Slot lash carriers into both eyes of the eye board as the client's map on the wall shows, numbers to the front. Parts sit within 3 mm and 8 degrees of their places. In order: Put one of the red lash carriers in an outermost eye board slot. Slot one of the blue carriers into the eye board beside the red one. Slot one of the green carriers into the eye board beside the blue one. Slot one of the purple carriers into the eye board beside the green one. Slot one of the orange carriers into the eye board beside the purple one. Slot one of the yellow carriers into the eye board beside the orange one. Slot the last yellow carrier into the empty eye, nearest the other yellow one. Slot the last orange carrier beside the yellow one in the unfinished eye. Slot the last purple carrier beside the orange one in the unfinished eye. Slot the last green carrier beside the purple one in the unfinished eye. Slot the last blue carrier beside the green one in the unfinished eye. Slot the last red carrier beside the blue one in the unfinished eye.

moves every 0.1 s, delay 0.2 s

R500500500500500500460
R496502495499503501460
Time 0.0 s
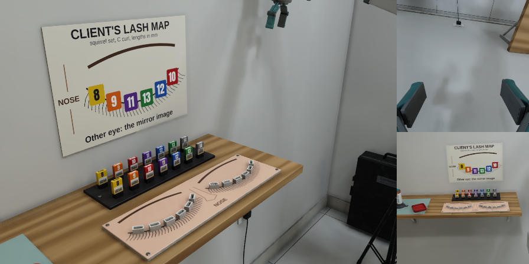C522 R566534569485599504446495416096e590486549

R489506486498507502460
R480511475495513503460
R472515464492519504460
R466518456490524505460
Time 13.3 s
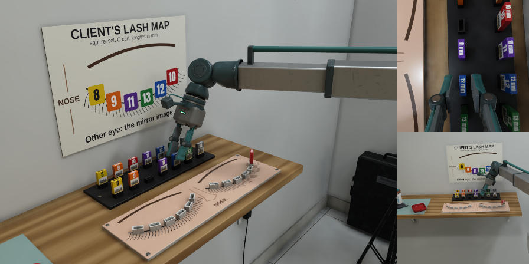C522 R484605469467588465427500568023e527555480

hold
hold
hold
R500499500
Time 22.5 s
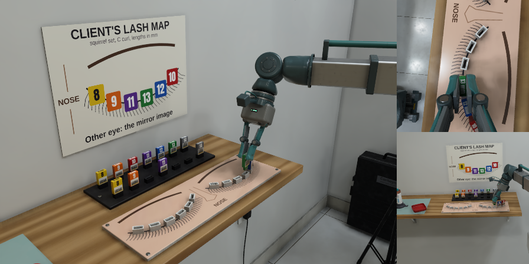C522 R530600456472588461419500558008e569550468

R501508500
R501511500
R500512500
R500512500
R500511500
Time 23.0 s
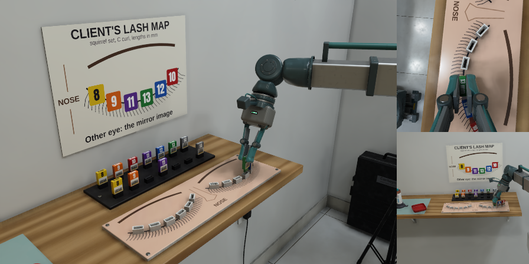C522 R530603456472588461419500558008e569552468

R500508500
hold
R500502500500500499500
hold
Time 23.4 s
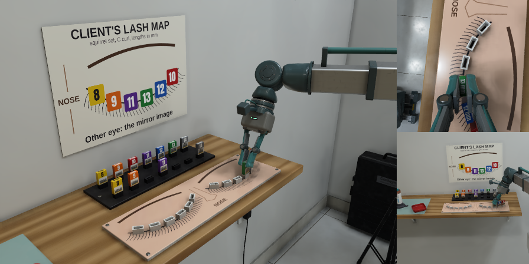C522 R530605456472588461419500558008e569554468

hold
hold
R500502500500500500514
hold
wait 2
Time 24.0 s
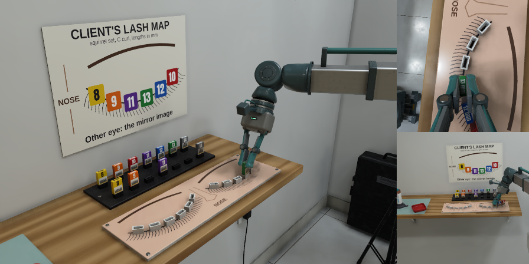C522 R530605456472588461419500558008e569554469

hold
hold
R500494500
R500485500
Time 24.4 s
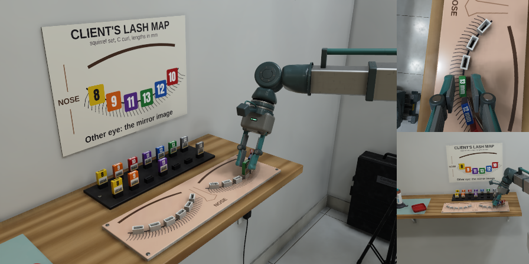C522 R530606456472588461419500558022e569555469

R497473501
R490462501
R477458502
R462459503
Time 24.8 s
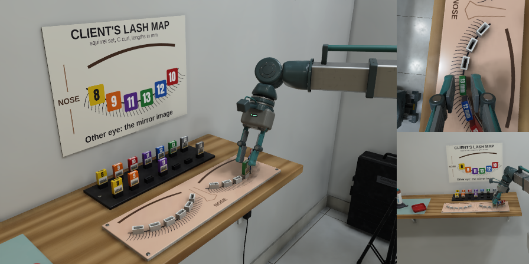C522 R530601456472588461419500558022e568549469

R448467504500501500500
R438477505500503500500
R432488505499505500500
R430497506499506500500
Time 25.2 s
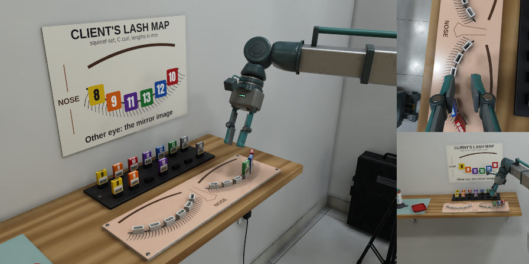C522 R518589457472588462419500559022e555539470

R430505506499506501500
R431513506499506501500
R437519505500506501500
R446523505500505501500
